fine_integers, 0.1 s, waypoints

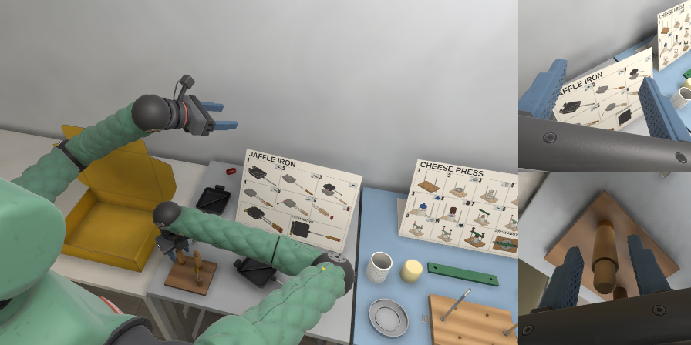R 484 137 80, 0 0 -100, 94 -35 0, 44. L 683 33 559, 80 -44 -41, -52 -85 -9, 70. Base. Camera 45 -408 1136, 61 33 -72, 46 -89 -1
48383,13678,7973,-25803,-17902,80,4367,68297,3279,55913,23604,-7289,15565,7000,0,0,0

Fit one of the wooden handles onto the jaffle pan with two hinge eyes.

48396,13588,7441,-25843,-17917,164,4367,68334,3295,55898,23603,-7291,15567,7000,-16,7,0
